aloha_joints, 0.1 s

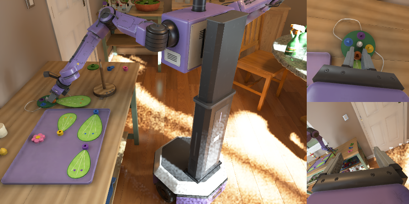R joints 53 134 78 134 44 -66 70, 301 -363 993, 72 69 -7, 64 -71 -29, 94. L joints 101 6 -51 97 153 -46 92, 461 643 809, 50 43 -75, 65 -76 0, 24. Torso joints 731. Base. Camera -678 894 1507, 62 -52 -58, -65 -76 -1
[1.754, 0.098, -0.885, 1.691, 2.675, -0.795, 1.608, 0.26, 0.932, 2.345, 1.358, 2.332, 0.761, -1.148, 1.229, 1.00, 0.731, 0.000, 0.000, 0.000]

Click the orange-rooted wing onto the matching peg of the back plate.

[1.724, 0.117, -0.868, 1.654, 2.671, -0.782, 1.608, 0.01, 0.931, 2.346, 1.366, 2.341, 0.759, -1.133, 1.225, 1.00, 0.730, 0.000, 0.000, 0.000]
